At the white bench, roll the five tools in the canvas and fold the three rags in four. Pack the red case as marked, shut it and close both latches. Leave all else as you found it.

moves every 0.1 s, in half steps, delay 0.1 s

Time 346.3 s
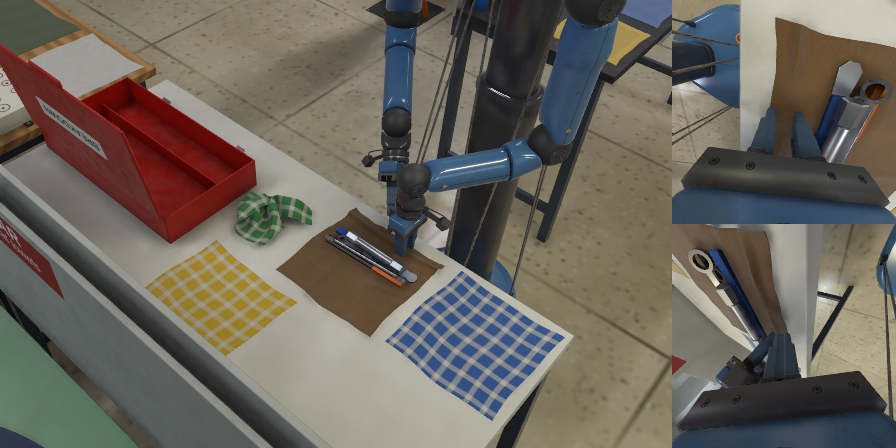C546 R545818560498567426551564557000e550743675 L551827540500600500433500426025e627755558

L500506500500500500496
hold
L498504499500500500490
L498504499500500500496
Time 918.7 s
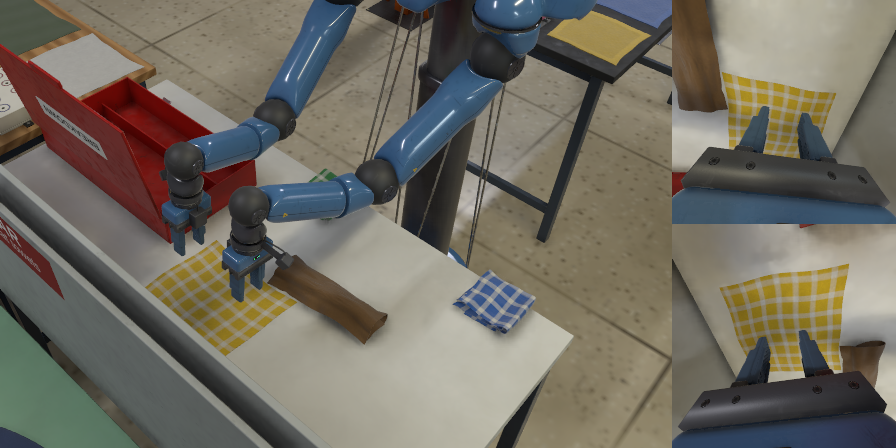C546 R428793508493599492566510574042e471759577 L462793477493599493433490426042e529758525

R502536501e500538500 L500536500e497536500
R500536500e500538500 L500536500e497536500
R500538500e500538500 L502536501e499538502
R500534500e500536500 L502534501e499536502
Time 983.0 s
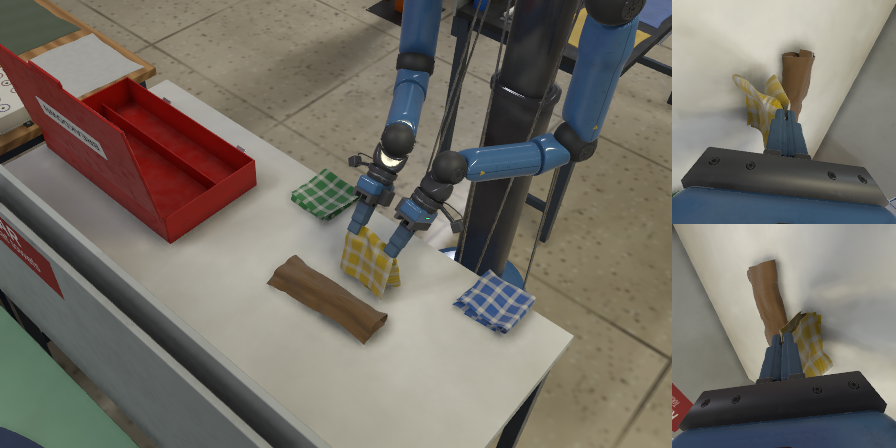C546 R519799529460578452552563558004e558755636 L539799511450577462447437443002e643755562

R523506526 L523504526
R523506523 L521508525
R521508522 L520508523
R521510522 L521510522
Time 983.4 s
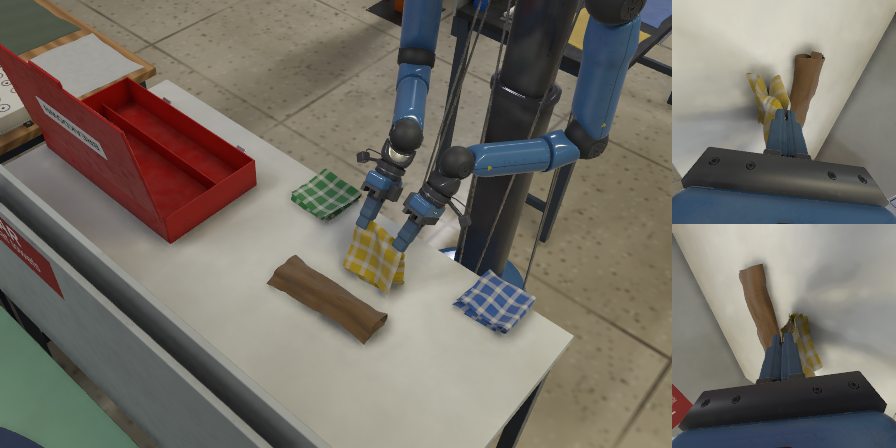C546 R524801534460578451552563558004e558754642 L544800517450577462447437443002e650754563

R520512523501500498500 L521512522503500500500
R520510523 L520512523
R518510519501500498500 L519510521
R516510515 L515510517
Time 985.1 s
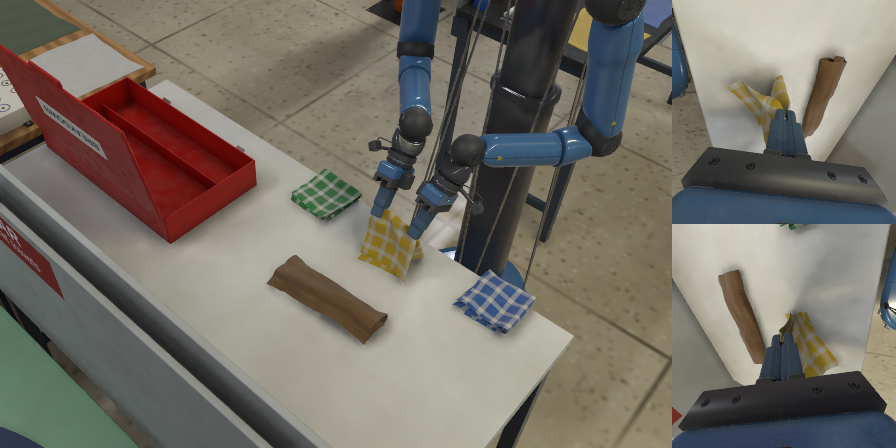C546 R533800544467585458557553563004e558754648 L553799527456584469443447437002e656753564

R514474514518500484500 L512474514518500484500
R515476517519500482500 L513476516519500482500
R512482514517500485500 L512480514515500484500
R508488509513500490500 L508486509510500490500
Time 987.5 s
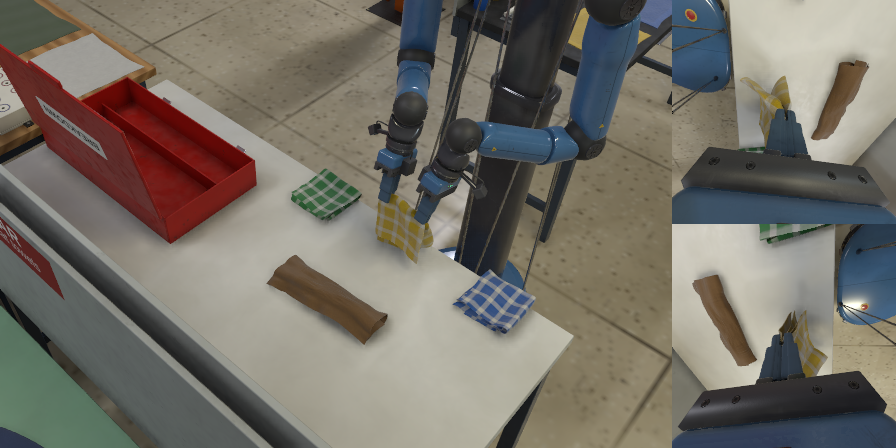C546 R537792548483595476564530571003e558755640 L557791531471595486436470429002e648754563

R529502534504500498500 L528502532502500497500
R536504539505500497500 L533504539505498497500
R536504542504500495500 L537504540505500497500
R534506540504500495500 L537504540504500495500
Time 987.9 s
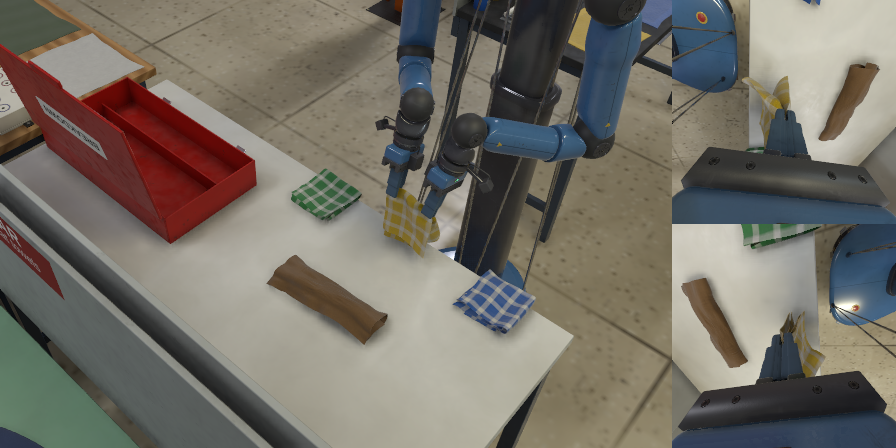C546 R543793555484596478564527572003e558754645 L562792537473596488436473428002e654753563

R536508539505500497500 L536508539504500495500
R534512537505500497500 L534512537505500497500
R529518534504500495500 L529516534505500497500
R526524528505500494500 L524524527507500495500
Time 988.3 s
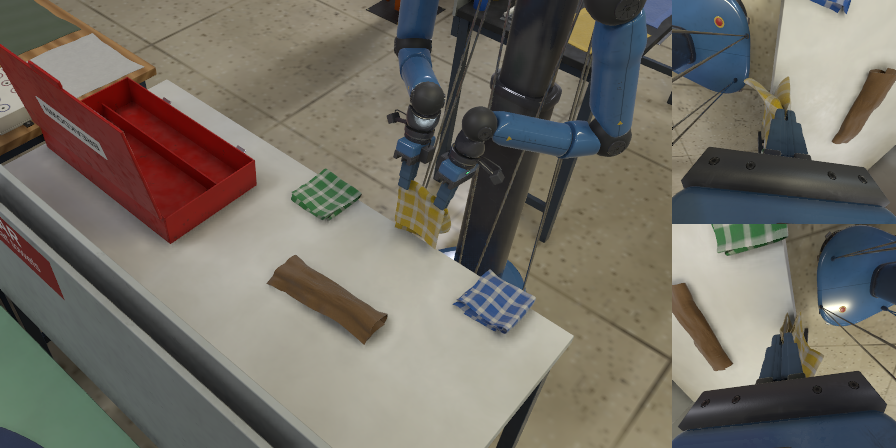C546 R550795564487597481565523572003e556752653 L570794546476597490435477427002e662751563

R515536517509500492500 L515538517509500492500
R505548504510500490500 L503548505510500490500
R498550496512500489500 L495548496512500489500
R493542492512500489500 L492544491513500490500
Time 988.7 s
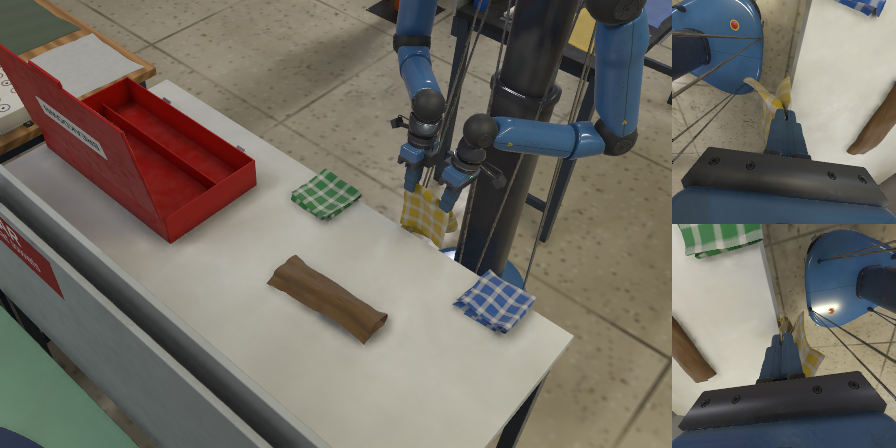C546 R554803568492599487566515573003e556752655 L574802550481598496434485426002e663751563

R484530482516500487500 L484532482514500488500
R474520472517500485500 L476518473515500484500
R471514466517500485500 L471514466518500484500
R471514466517500485500 L469514465517500485500
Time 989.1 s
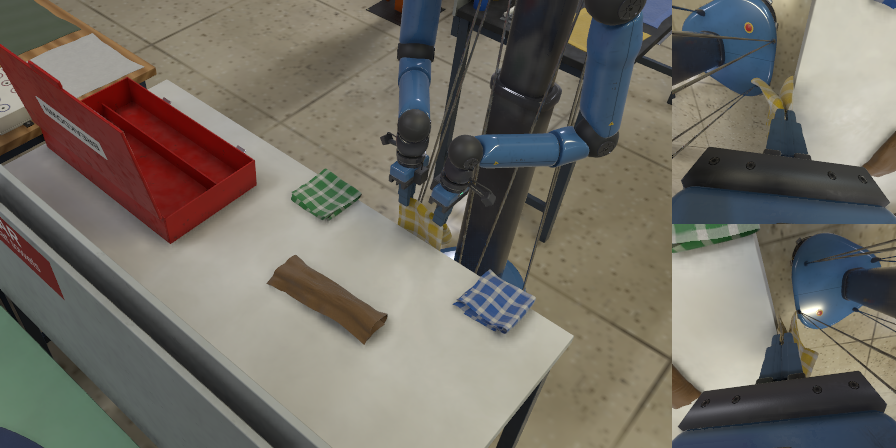C546 R551810564502600498567500574003e558754644 L570809547491599507433499425002e652754564

R471516466516500487500 L469516465514500486500
R469518468514500488500 L471518466513500487500
R471518469514500488500 L471518469513500487500
R472516468513500487500 L471516469513500487500
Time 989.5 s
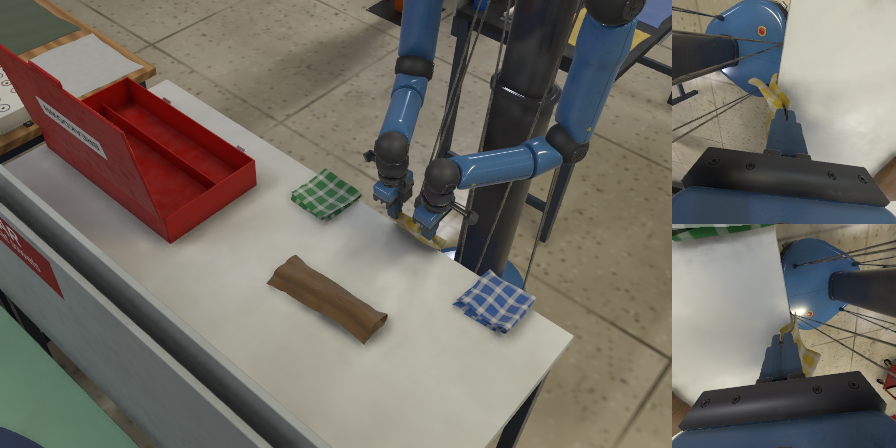C546 R544814557513599510566483573003e556755628 L563813539502598520434516426002e636755559

R472516468512500489500 L471516466512500489500
R469516465510500490500 L469516465510500490500
R468514467508500493500 L469516465509500492500
R469514465507500495500 L467514464508500493500
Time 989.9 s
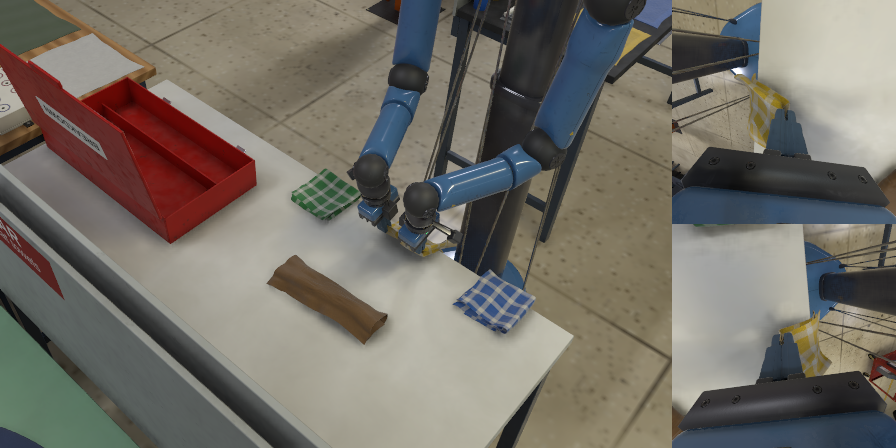C546 R537818549522596520564471571003e550753613 L557817531510595529436529428002e621753551

R469514465508500493500 L467514464507500495500
R469514465508500493500 L468514467507500495500
R471512466507500495500 L469512468505500494500
R472512470505500497500 L474510469504500495500
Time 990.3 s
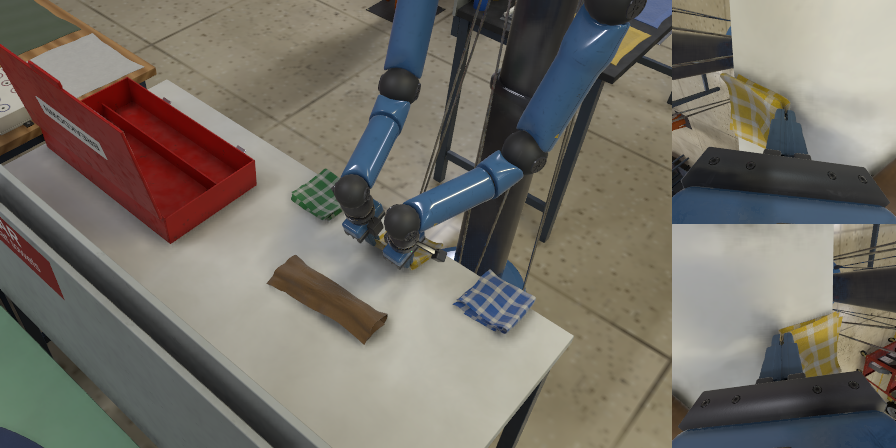C546 R530822541527593525562463569003e544748598 L549820523515593535438536431002e608749542

R476510476 L477510474
R482506481 L482508481
R492502491 L492504491
L498500499
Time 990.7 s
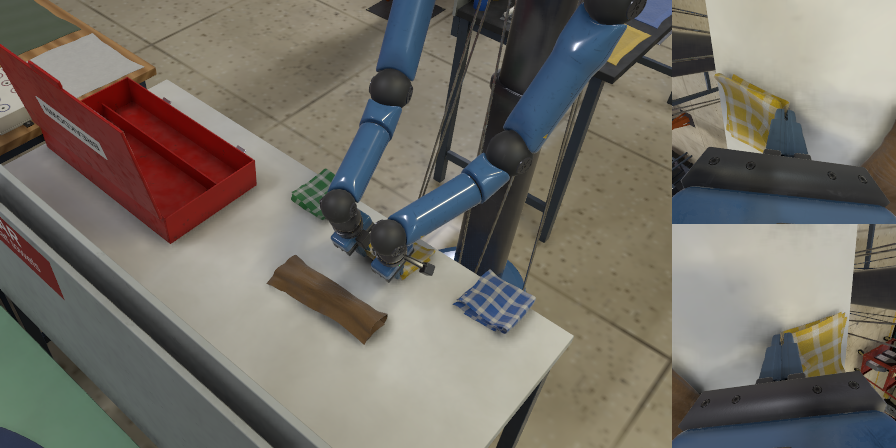C546 R525824535529592528561460568003e538742588 L544823517517592537439539431002e599743536

hold
hold
R500502500498502499500 L500498500500500500510
R498502499495504496500 L500498500502500501516
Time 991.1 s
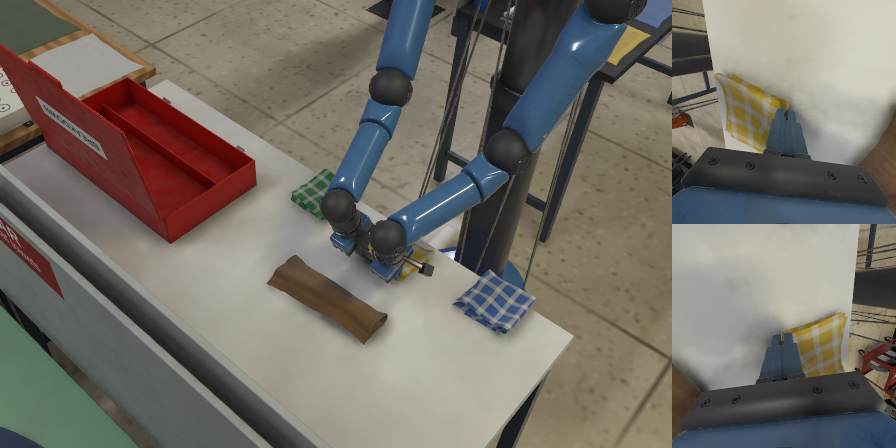C546 R525824535528592528562461568003e538742588 L544823517517592536439538431002e598743536

R500500500494504495500
R500500500495504493500 L500498500502500501528
R502500501493504492500
R501498498492504494500 L500498500502500501506
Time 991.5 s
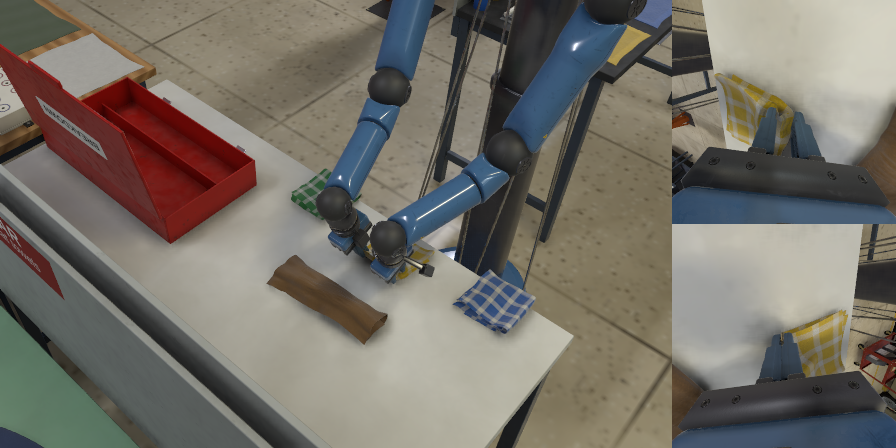C546 R525824535532592523562461568003e537742590 L544823517516591537438539431030e599743536

R500498500494502495500 L500498500
R500500500498502496500 L500498500
R500500500500502497500
hold
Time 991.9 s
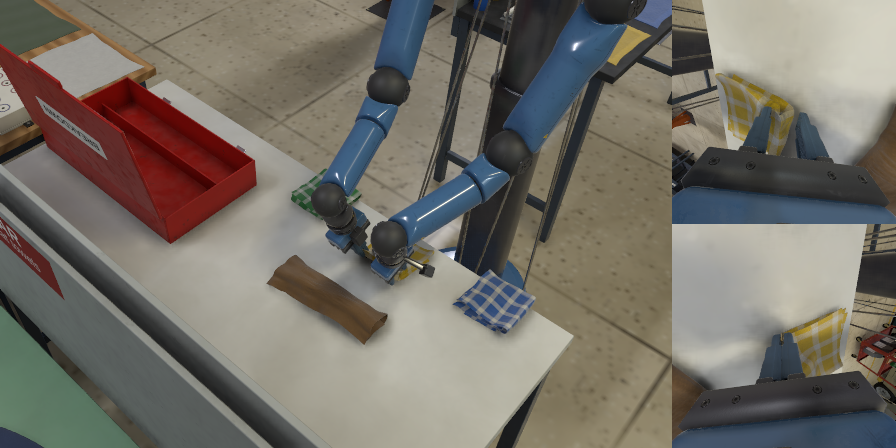C546 R525824535537591519562461568003e537743592 L544822517516591538438539432036e599743535

hold
R502500501497502498500 L495498506502498501500
R502500501492504494500 L490498512503498502500
R502500501490504490500 L486500517505498504500
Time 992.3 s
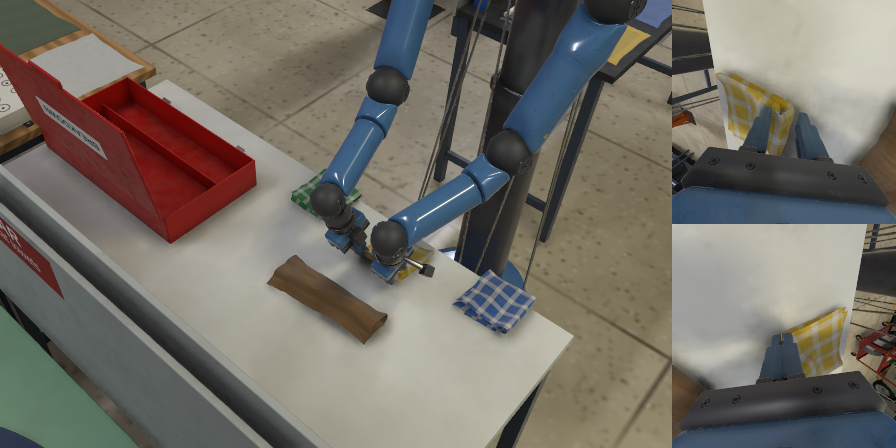C546 R525824535538591517562461568003e537743592 L543822518515591538438539432036e599743535

R500498500489506488500 L482500519505496504503
R500500500489506488500 L479500519503496505500
R500500500490506490500 L481500521505498507500
R500500500492506488500 L481500521506498505500
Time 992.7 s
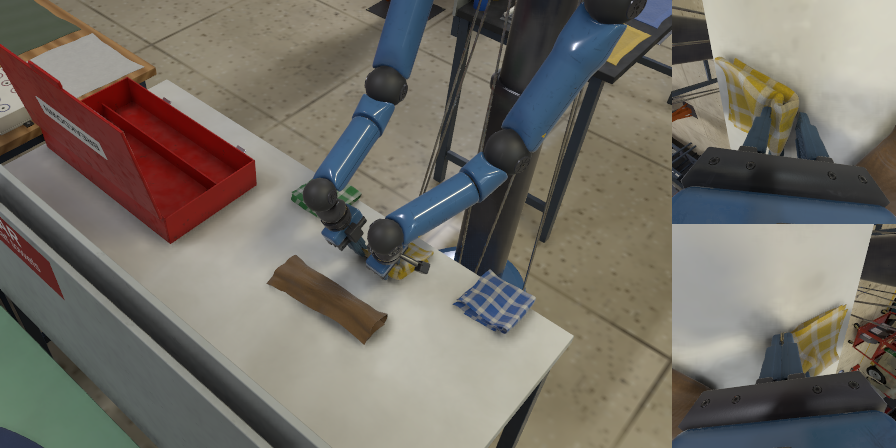C546 R525824535546588508562462569003e536745595 L539822522511590541439539431038e598743536

R500500500490506490500 L481498518505496504500
R500500500493506492500 L483498515502498504500
R502500501495504493500 L490500512
L495500506502500501500
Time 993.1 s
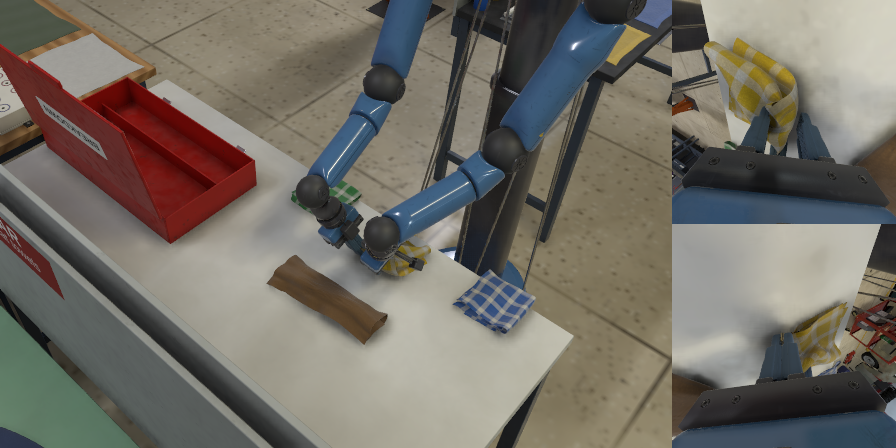C546 R525824535553585501562461568003e535746598 L535822526508589544438539432039e597742537

hold
hold
hold
hold
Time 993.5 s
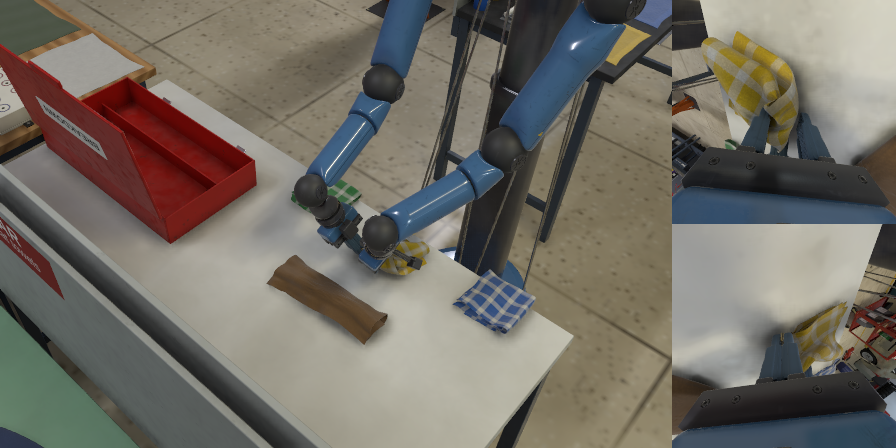C546 R525824535554584499562461569003e535746598 L535822527507589545438539432039e596742537

hold
L500500500500498500494
hold
hold
hold
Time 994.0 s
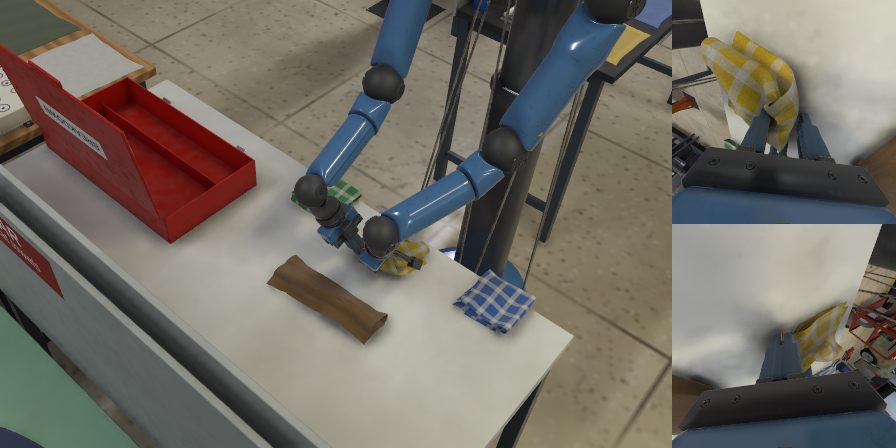C546 R525824535554584499562461569003e535746598 L535822526507589545439539431039e596742537

hold
hold
L500498500500500500490
L500500500500500500490
L502500501500500500493
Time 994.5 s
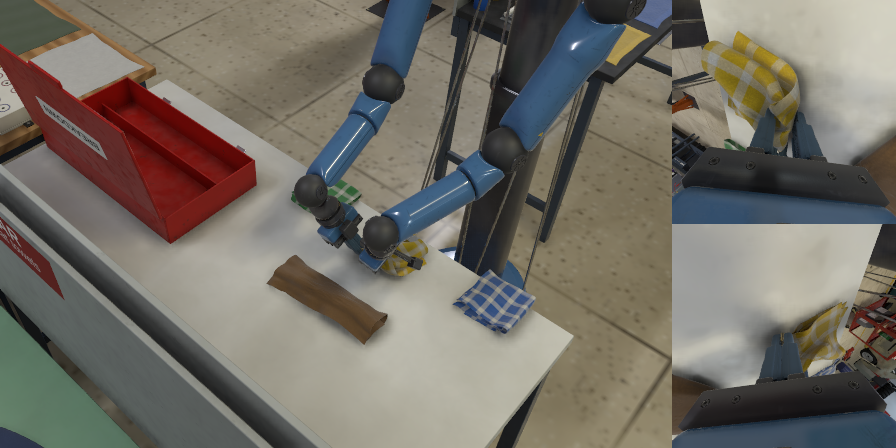C546 R525824535554584499562461569003e535746598 L535822526507589545439539431023e596742537

hold
L501500498500500500493
hold
L500500500499500502497
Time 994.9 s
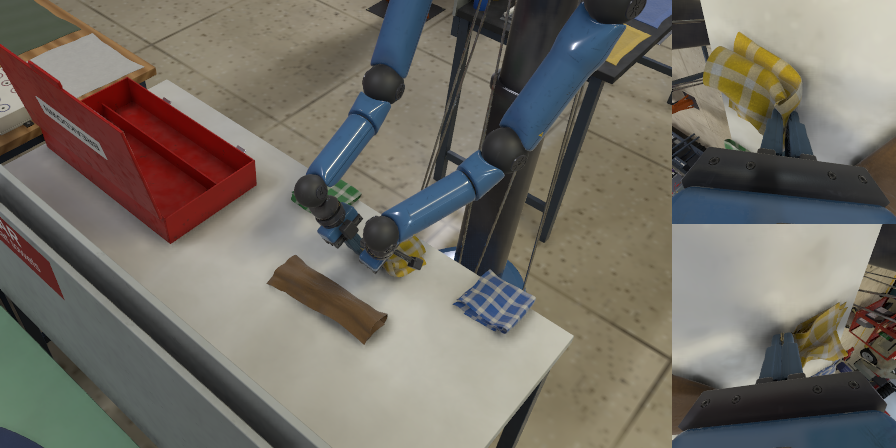C546 R525824535554584499562461569003e535746598 L535822526507589545439539431009e596742537

hold
L500500500
hold
hold
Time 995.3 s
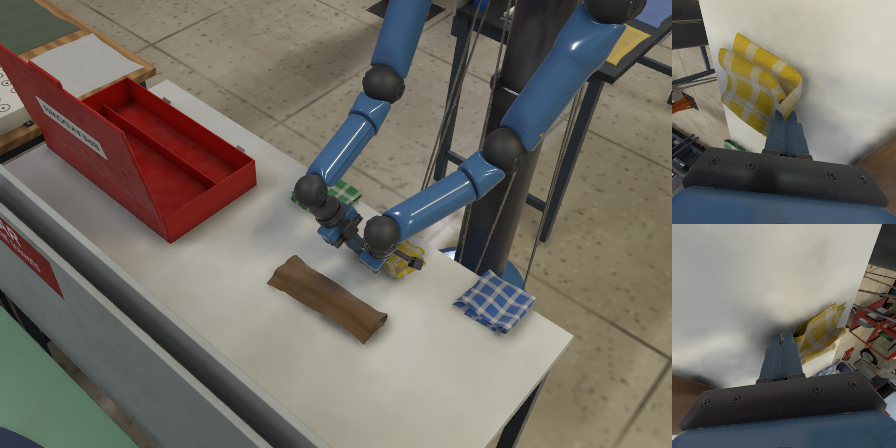C546 R525824535554584499562461569003e535746598 L535822526506589545439539431005e597743537

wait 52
L500500500500500500504
hold
L500500500500500500495
hold
hold
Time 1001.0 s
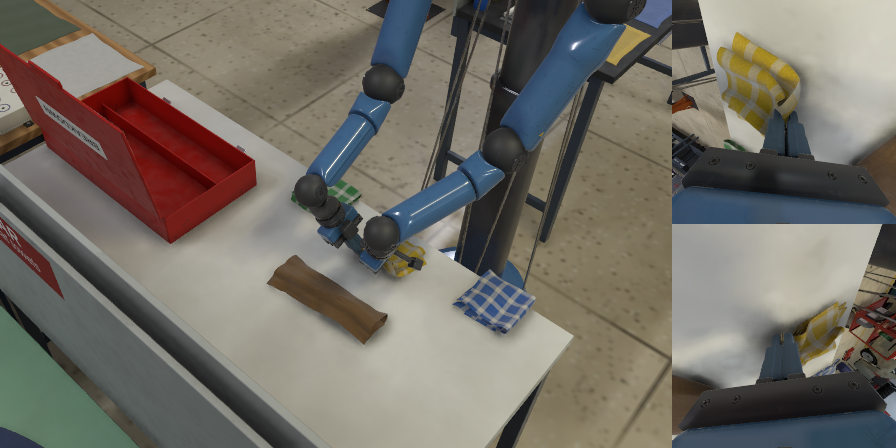C546 R525824535554584499562461569003e535746598 L535823526506589545439539431007e597742537

hold
hold
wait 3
R500498500500500500510
R499496502500500500511
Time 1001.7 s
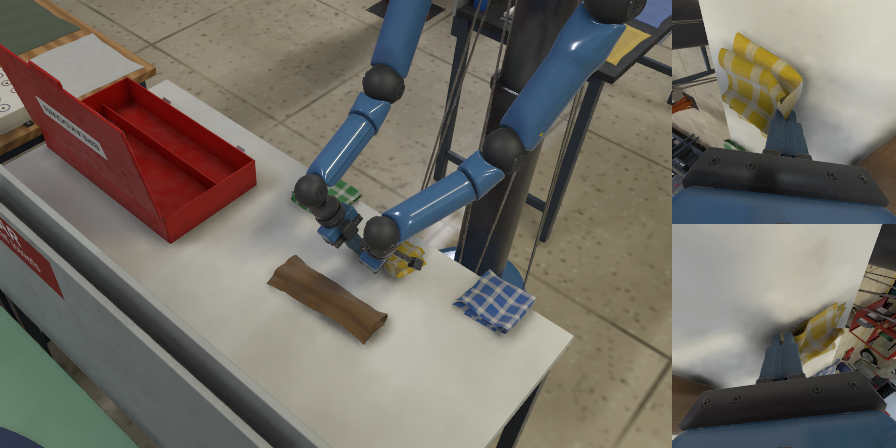C546 R525824535554584499562461569003e535746598 L535823526506589545439539431004e597742537

L500500503498500499500
R500498500500500500518
R498496499
hold
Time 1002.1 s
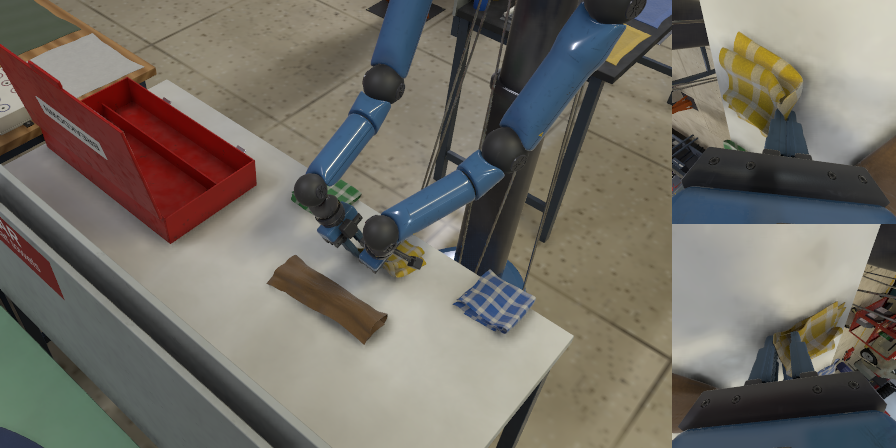C546 R525823535554584499562461569021e535746598 L535823526507589544439539431004e596743537

R499498502
hold
hold
hold
R489492507500500497500 L500500500500502500500
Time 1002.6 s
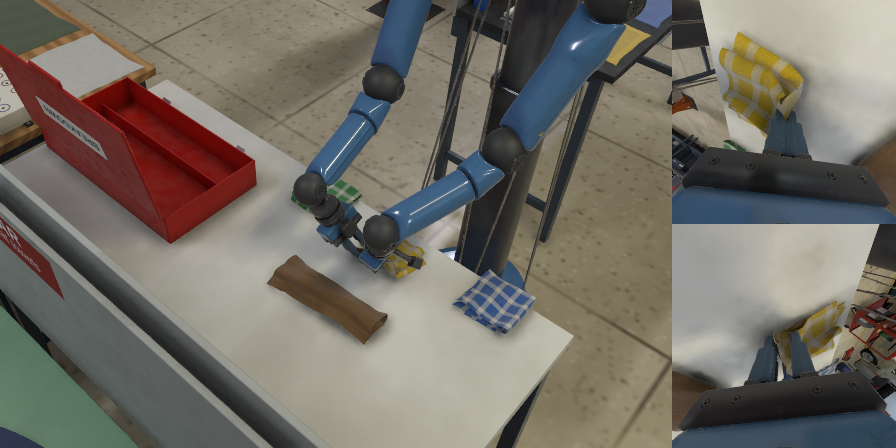C546 R524823535554584499562462569021e535746598 L535823526507589544439539431004e596743537

R476484514500500497503
R468478521499500502500
R466472527498500506505 L500496503497500500500
R469466532493498515500 L505490507494502501500
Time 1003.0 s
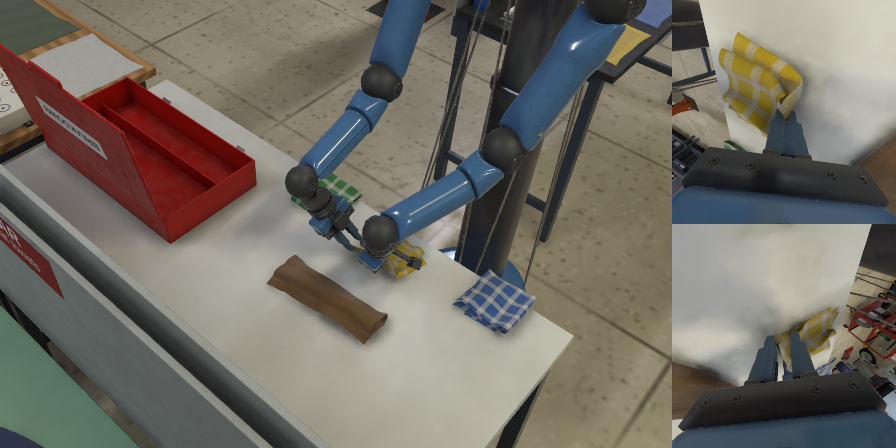C546 R519819539554584498562462569022e534746600 L535822526507589544438539432004e596742537

R477460532488498521500 L508484509492504501500
R482460532487498523500 L511480512492502501500
R487462533487498523504 L513476513490502500500
R494468533484498526500 L515468517486502502500
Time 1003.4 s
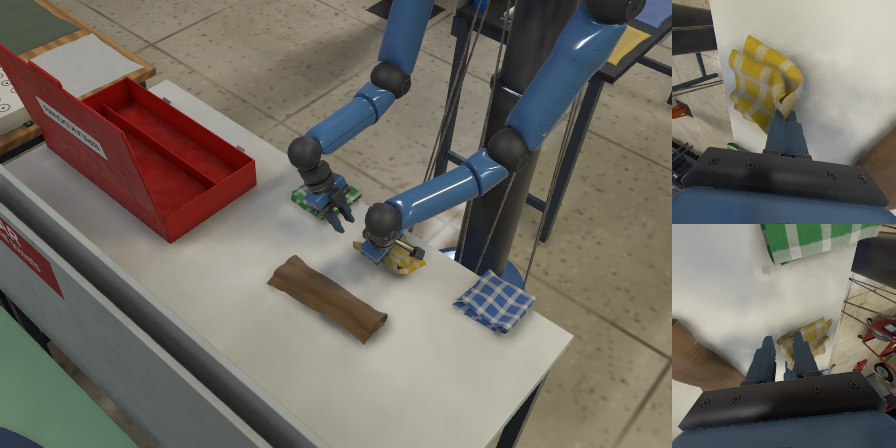C546 R514810546540591491566479572030e540751611 L537819528508592538437534430004e601745541

R502472532482498526500 L518460519482502501500
R507474533482500526500 L521456522482504501500
R507472533483500527504 L520454523480504502500
R508472532482500529500 L518456522480502502500
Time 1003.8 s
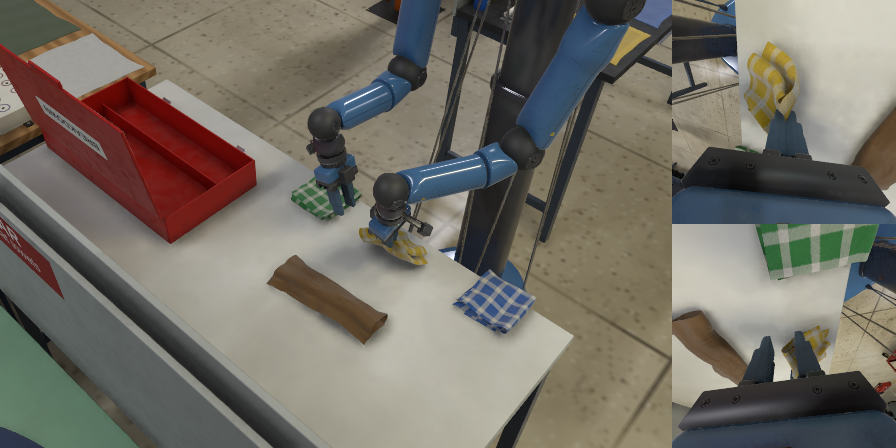C546 R514804553520596479567502574034e551755625 L541810533507597525435523428004e609750548

R508474532480500528503 L518456519480502502500
R510480529481500523500 L519452515482502503500
R511484524484502520503 L518450512481502505500
R513488523484502520500 L517448511482500506500
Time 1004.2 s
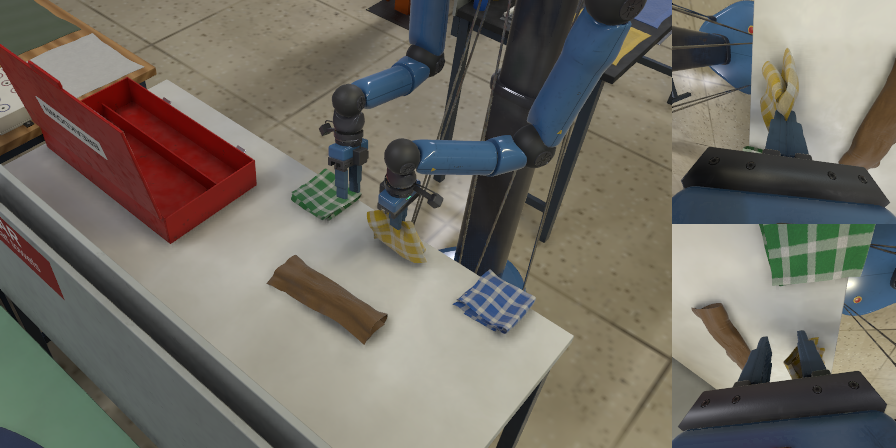C546 R516798560501594465565526572040e564754640 L545799537504599510433510426004e617753553

R513488523482502519503 L518448509482500506500
R513488523482502519500 L518452509482500506500
R511488522485500519500 L515456510483500505500
R509490517489500514500 L512464507486500504500
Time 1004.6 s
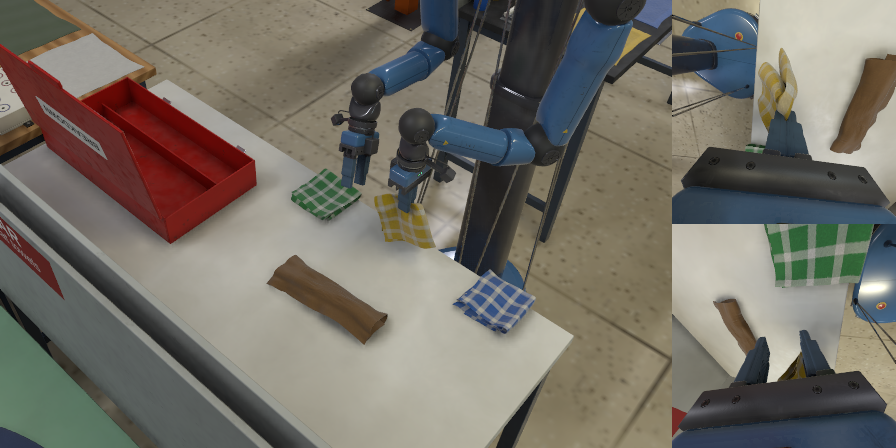C546 R519796565487588453560544566043e574751654 L549788539499600496433496426004e623754556

R506492512491502511500 L509476505489500504500
R503496505 L503488502
R502500501499500502500
L498500499
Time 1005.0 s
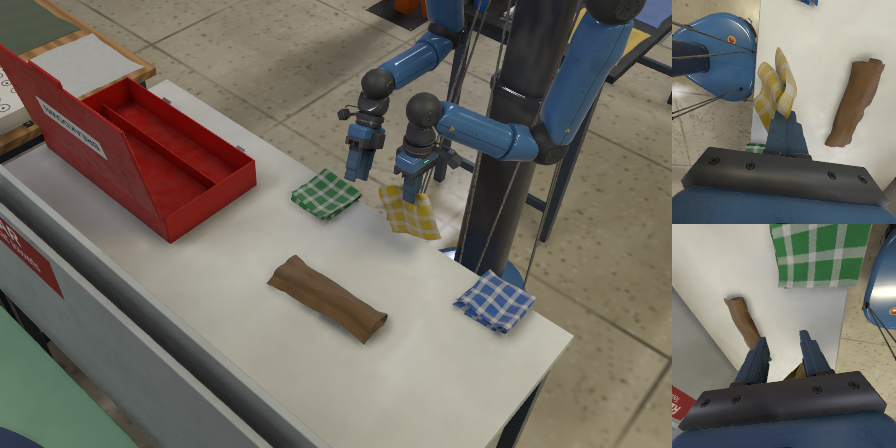C546 R520794567481584449557552563043e579747661 L550783540497599489433490426004e625754557

hold
hold
hold
hold
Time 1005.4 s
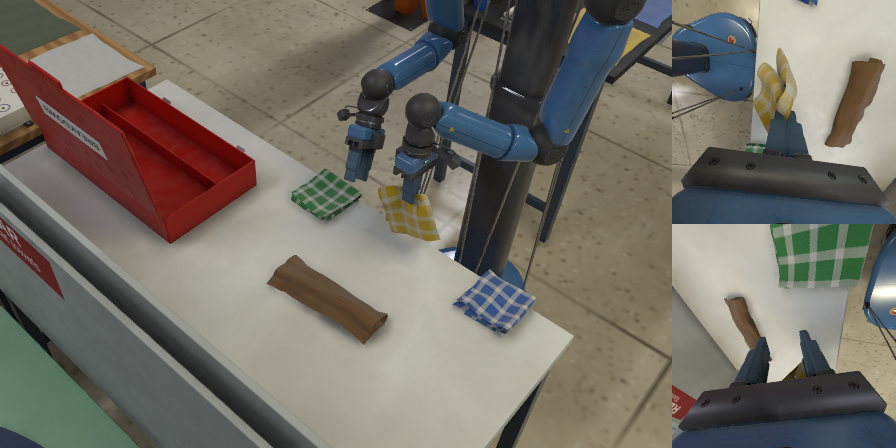C546 R520794567481584449557552563043e579747661 L550783540497599489433490426004e625754557

hold
hold
hold
L500500500499500502500
hold
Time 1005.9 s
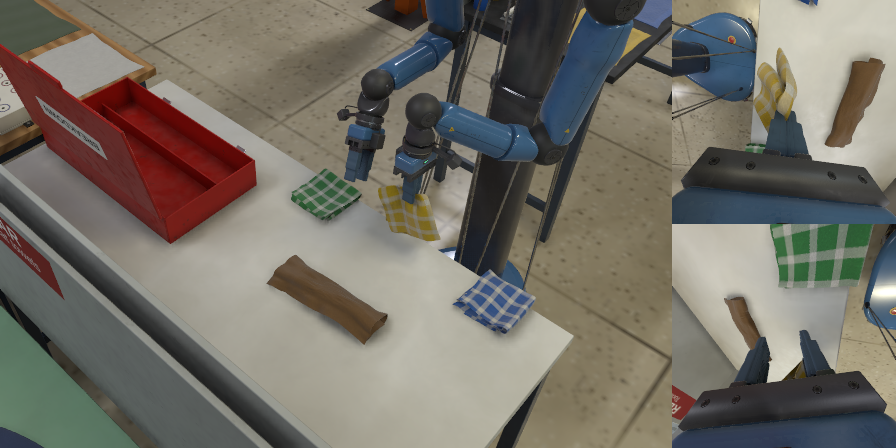C546 R520794567481584449557552563043e579747661 L550783540497599489433490426004e625754557

B499503500
B497508500
B495515500
B492521500
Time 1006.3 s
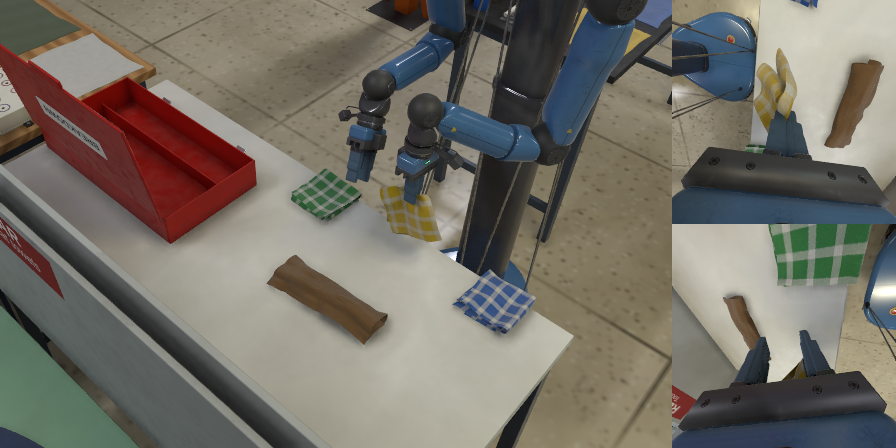C546 R521795567481584449557552563043e581747661 L552784539497599489433490426004e627754557

B490527500
B488531500
B487536500
B485539500
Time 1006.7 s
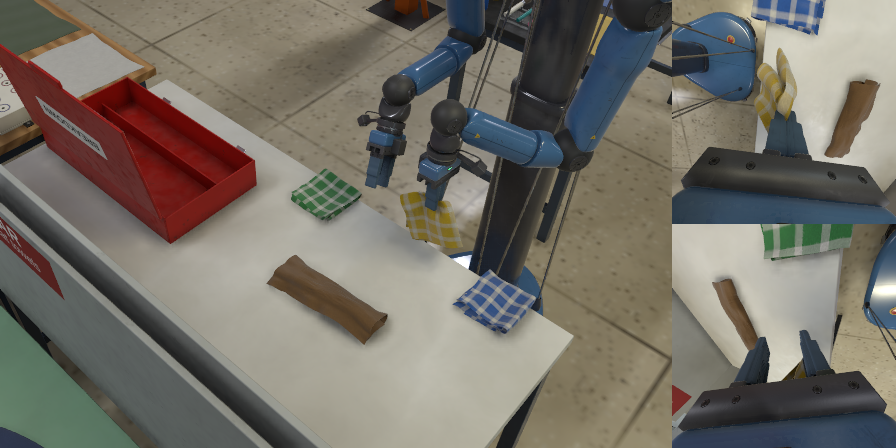C546 R534794561481584449557552563043e592747656 L565784534497599489433490426004e638754552

B484542500
B484545500
B483546500
B483547500
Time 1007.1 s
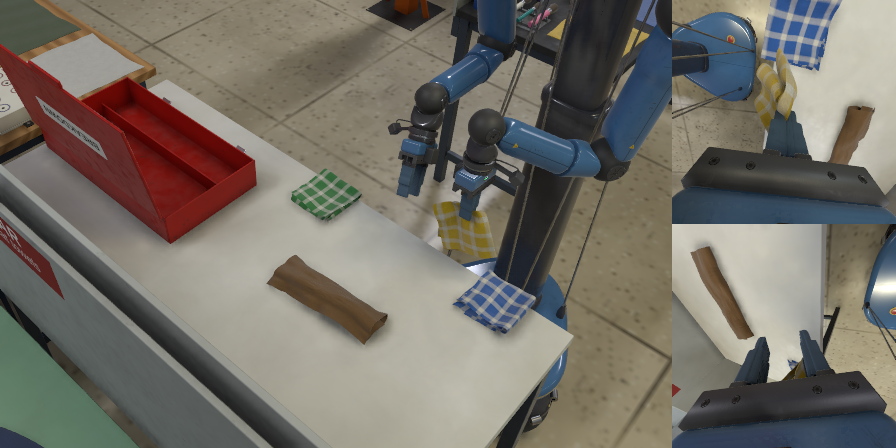C546 R553794554481584449557552563043e611747649 L584783526497599489433490426004e657754545

B483547501
B483546501
B483544500
B484541500
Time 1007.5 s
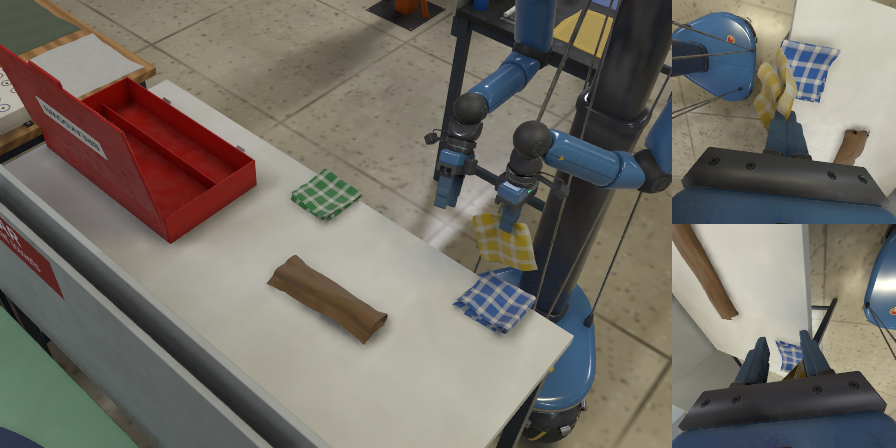C546 R574794545481584449557552564043e631747640 L605784518497599489433490426004e678754537

B486538500
B488534500
B489530500
B491524500
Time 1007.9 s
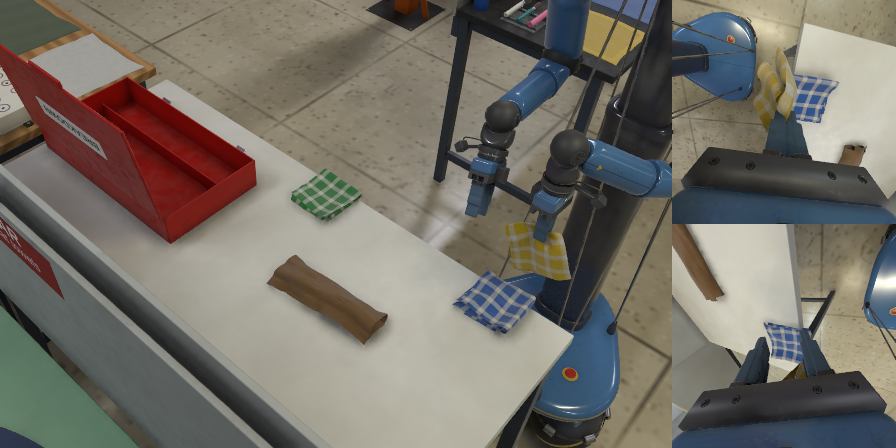C546 R591794539481584449557552564043e648747633 L622783511497599489433489426004e695754530

B493519500
B495513500
B498506500
hold
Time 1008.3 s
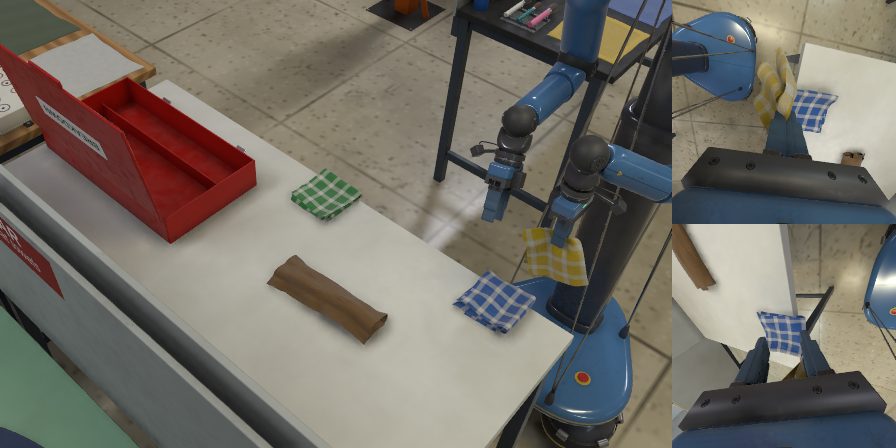C546 R599794536481584449557552564043e657747630 L629783508496599489433489426004e704754526

hold
hold
hold
hold
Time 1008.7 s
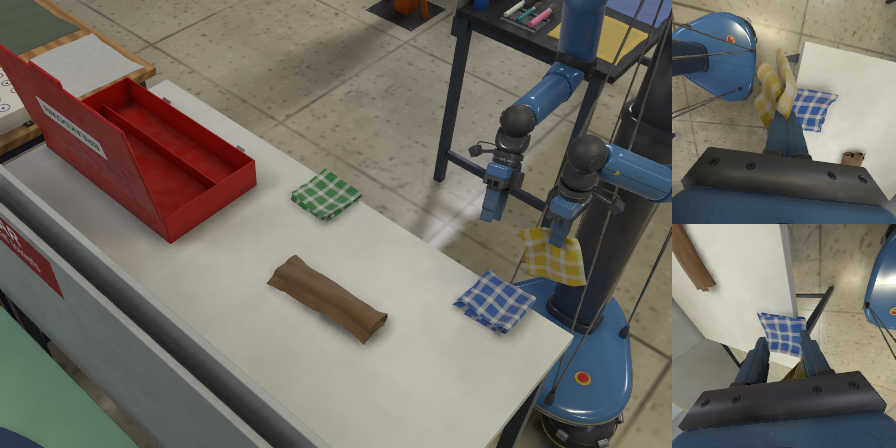C546 R597795536481584449557552564043e657747630 L628784508497599489433490426004e704754526

hold
hold
hold
hold
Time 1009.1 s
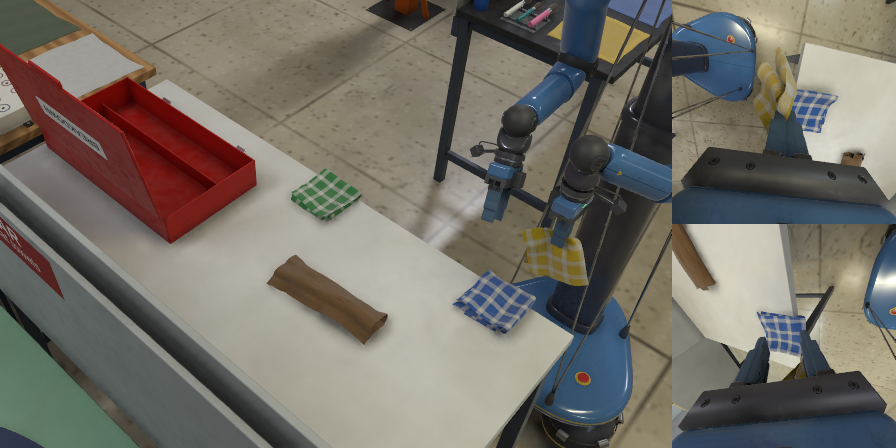C546 R598794536481584449557552564043e657747630 L629783508497599489433489426004e704754526

hold
hold
R509508495497502507503 L511498486499498502500
R517518488492504514500 L521496473498496503500
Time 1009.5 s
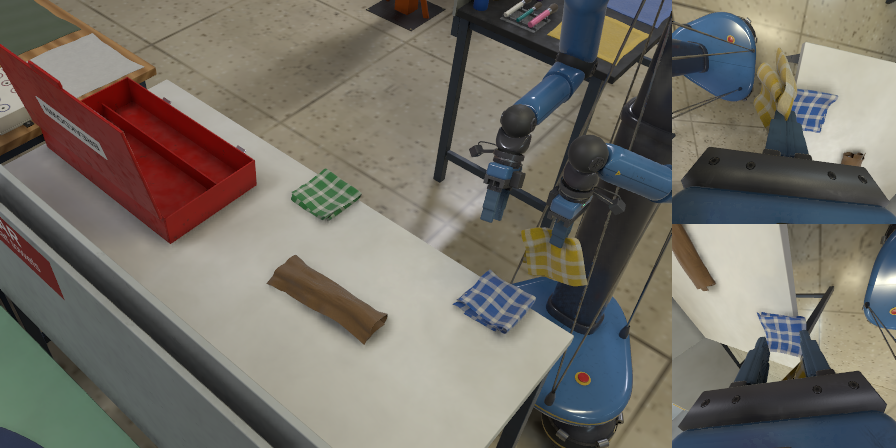C546 R598795536480583449557553563043e657747630 L629783508497599489433489426004e704754526

R525528484489506517500 L530496463495496503500
R528532481488506521504 L536496455493496505500
R531536481486506524500 L536496452493494505500
R530536478484506523500 L534496451493494505500
